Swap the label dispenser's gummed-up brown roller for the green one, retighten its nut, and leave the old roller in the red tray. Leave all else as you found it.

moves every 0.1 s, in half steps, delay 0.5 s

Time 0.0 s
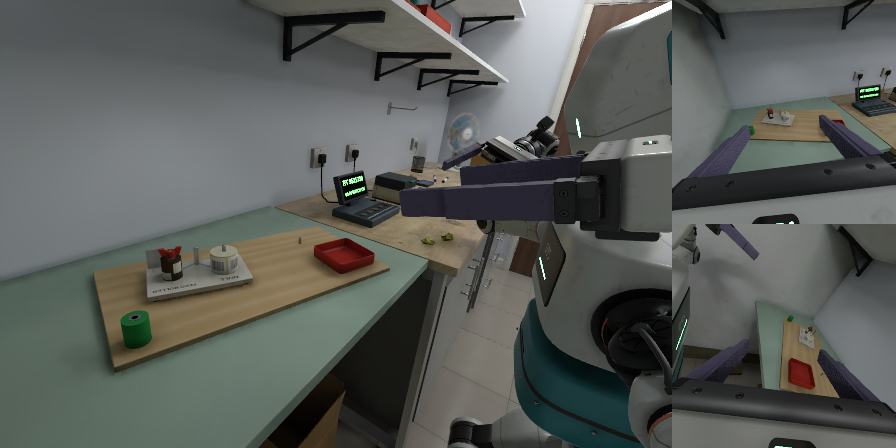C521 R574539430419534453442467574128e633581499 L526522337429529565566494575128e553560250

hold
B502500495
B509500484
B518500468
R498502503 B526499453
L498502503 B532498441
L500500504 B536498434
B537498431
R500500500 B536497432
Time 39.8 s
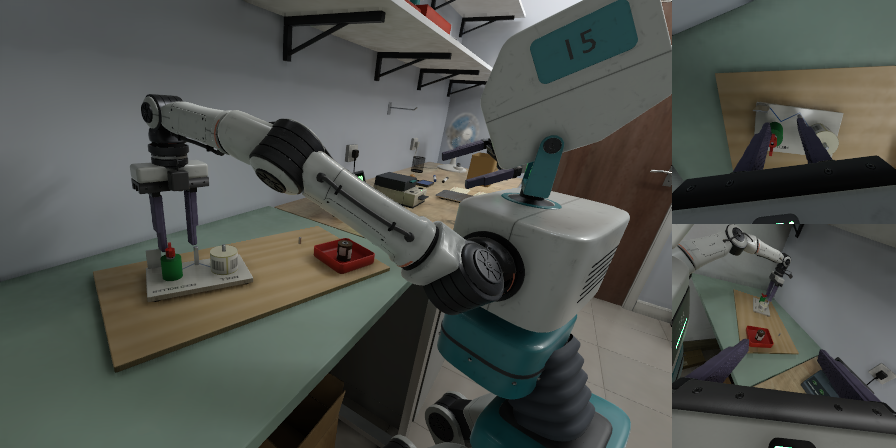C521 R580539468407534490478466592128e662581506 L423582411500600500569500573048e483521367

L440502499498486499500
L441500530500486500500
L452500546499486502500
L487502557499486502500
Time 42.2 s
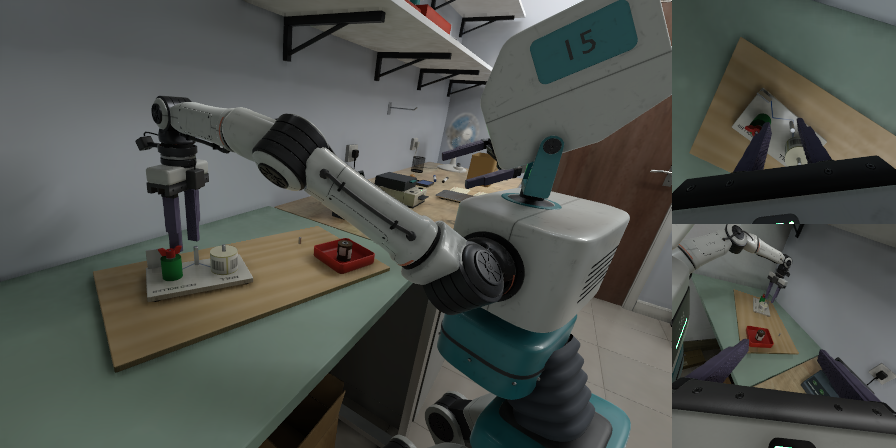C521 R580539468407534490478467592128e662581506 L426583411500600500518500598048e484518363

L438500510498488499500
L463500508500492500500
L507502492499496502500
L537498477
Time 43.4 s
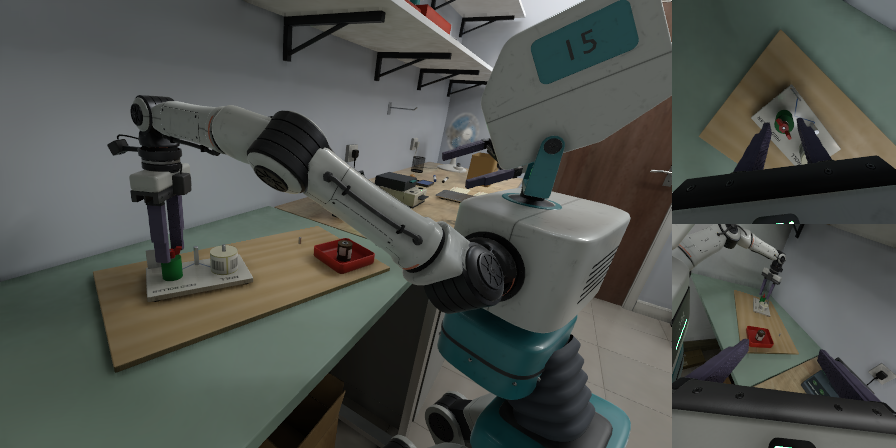C521 R580539468407534490478467592128e662581506 L420583400500600500502500600048e483520359

L500500500500500500469
hold
hold
hold
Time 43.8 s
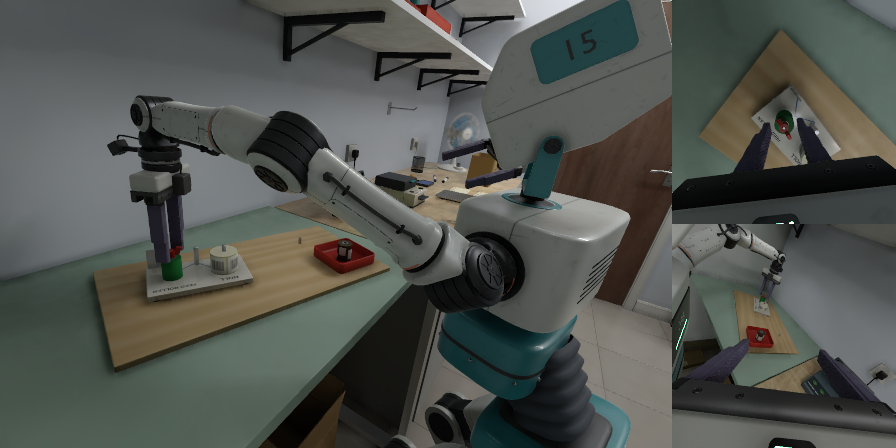C521 R580539468407534490478467592128e662581506 L421583400500600500502500600031e483520359

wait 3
L500500500500536500507e495510492
L500500500500572500500
L500500500501584498500
L499500502501584498500
L499500502500584500500
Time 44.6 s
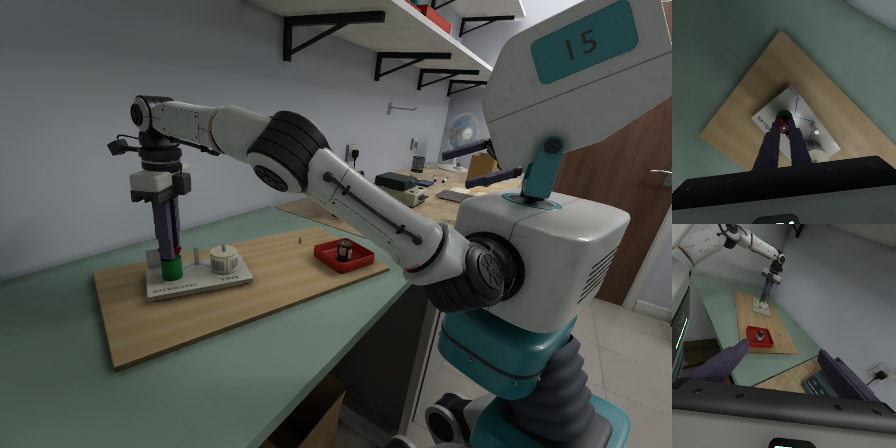C521 R580539468407534490478467592128e662581506 L421583400500600500501500600016e483520359

L499500502502586501500
L499500502502586501500
L499500502500580500500
L500500500500550500500
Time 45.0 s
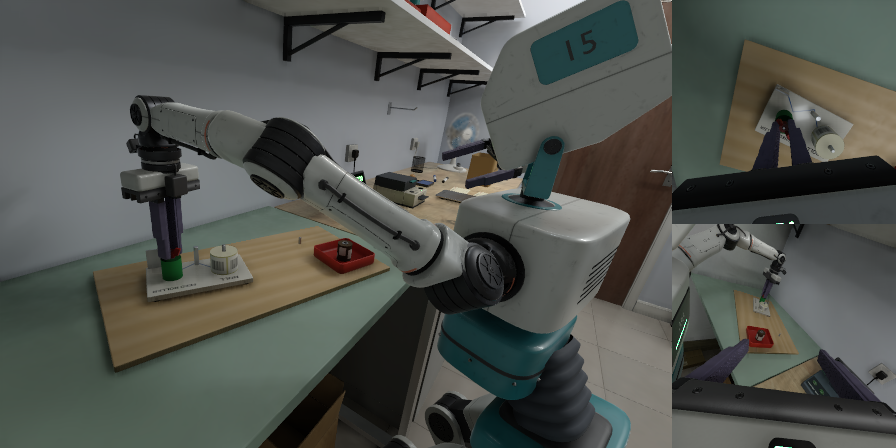C521 R580539468407534490478467592128e662581506 L421583400500600500556500583016e482522358

hold
hold
L501500503500518500500
L499500502500534500500
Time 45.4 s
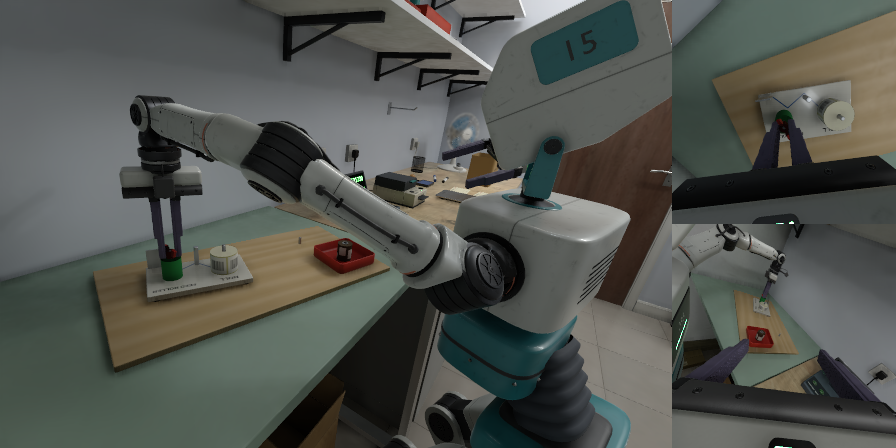C521 R580539468407534490478467592128e662581506 L420583400500600500594500535017e482523357

L502500501500540500507
L502500501500540500507
L500500500500530500507
L500500500500516500507
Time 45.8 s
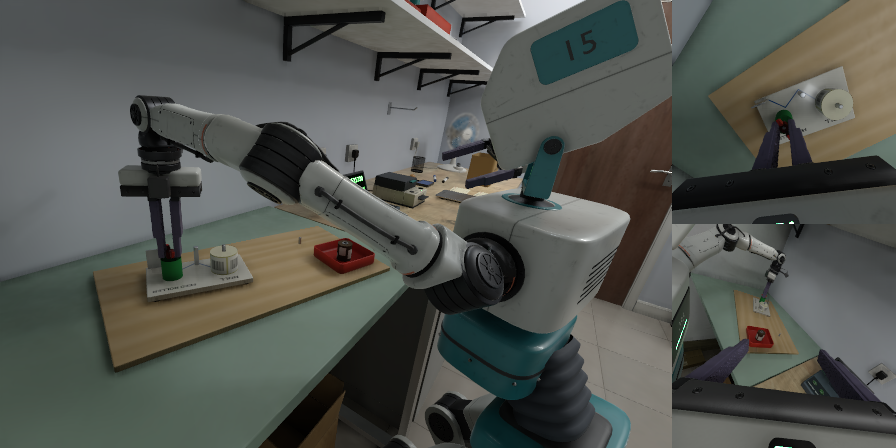C521 R580539468407534490478467592128e662581506 L420583400500600500597500524017e482523357

L502500501500510500507
hold
hold
hold
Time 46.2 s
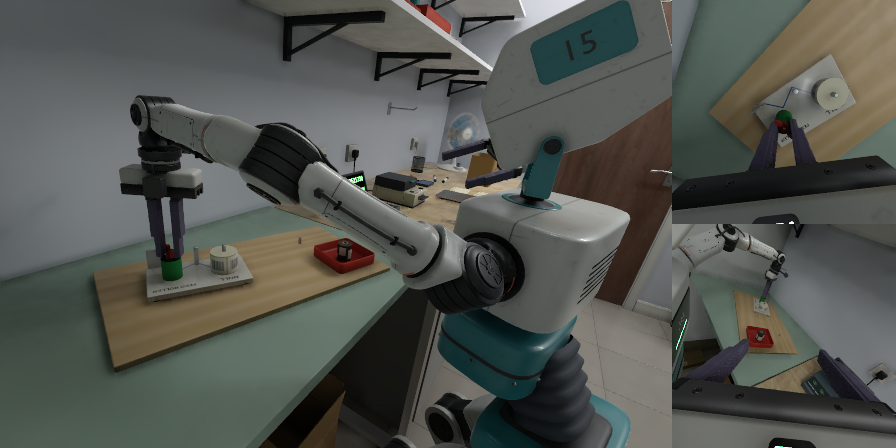C521 R580539468407534490478467592128e662581506 L420583400500600500600500504024e481524356

L500500500500506500525
hold
hold
L501500498
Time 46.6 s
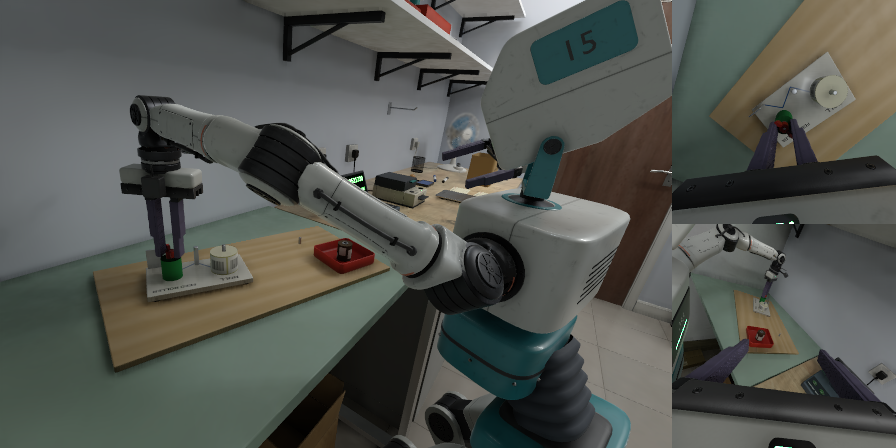C521 R580539468407534490478467592128e662581506 L420583400500600500600500502025e481524356

L501488498
L500466500
L503444499502500504500
L511430497503500511503
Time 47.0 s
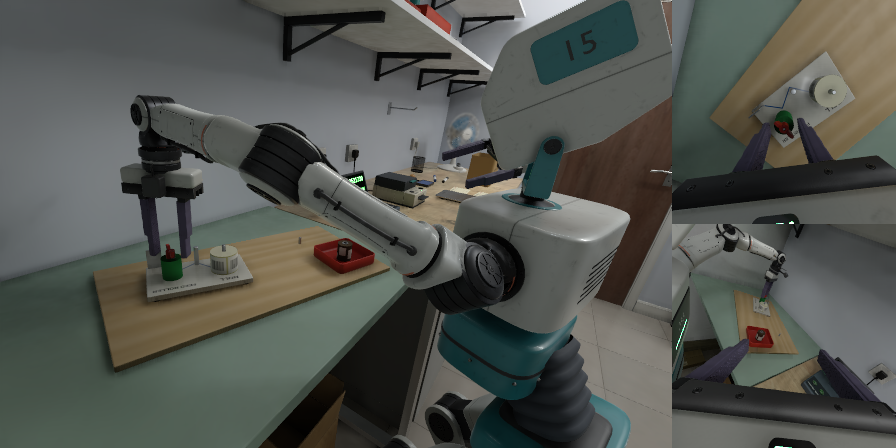C521 R580539468407534490478467592128e662581506 L420583400500600500600500500050e481524356

L517432491507500520509e524468435
L525446489510500529500e528476398
L530458488512500535516e532488387
L538458487512500542500e536504384
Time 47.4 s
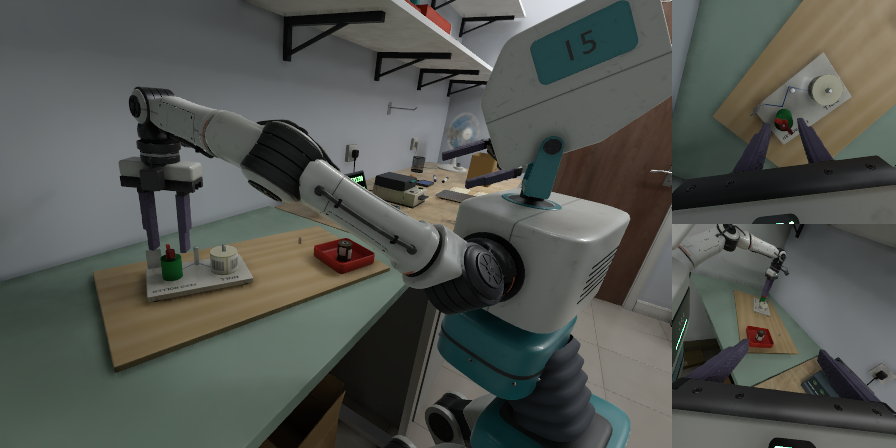C521 R580539468407534490478467592128e662581506 L421576400499600501600501499050e483521357

L542456488516500547504
L541458489516500544500
L533466492512500535500
L521480496507500520500
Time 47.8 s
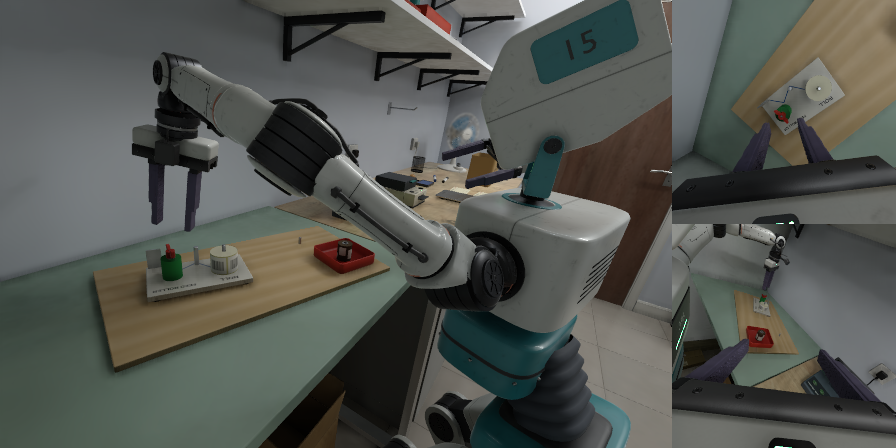C521 R580539468407534490478467592128e662581506 L426564398478597507598522500066e489516338

L508492498
hold
hold
hold
